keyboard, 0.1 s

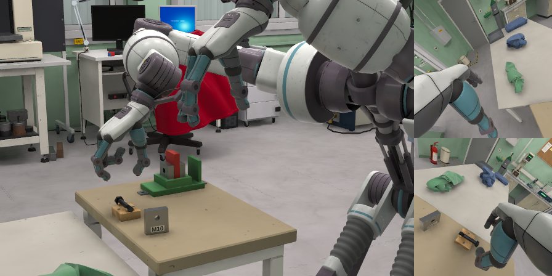R -198 432 1413, 0 100 0, -84 0 -54, 36, tips 23 19 142, 23 98 143, 8 54 93. L 15 204 1059, 0 100 0, 67 0 74, 119, tips 22 14 152, 30 -130 154, 6 -130 154. Camera 524, 0 24 97, 100 0 0

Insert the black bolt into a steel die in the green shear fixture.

R> a1 f7 s1 e1
